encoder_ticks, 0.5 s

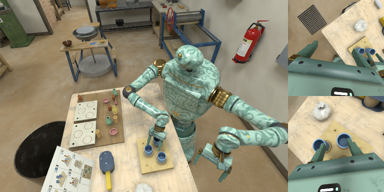R joints 91 8 -101 107 71 -97 122, 489 55 886, 57 14 -81, 23 -97 -1, 68. L joints 136 74 -108 115 125 -105 79, 481 376 1085, 35 3 -94, 10 -100 1, 110. Torso joints 278. Base. Camera 844 344 1828, -49 -50 -72, -69 72 -3
3087,2142,902,3260,2856,948,3441,68,3600,2889,816,3357,3466,855,2943,110,278,0,0,2048

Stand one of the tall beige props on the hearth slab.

3111,2389,924,3394,2964,1005,3287,60,3601,2889,816,3358,3466,854,2944,110,278,0,0,2048
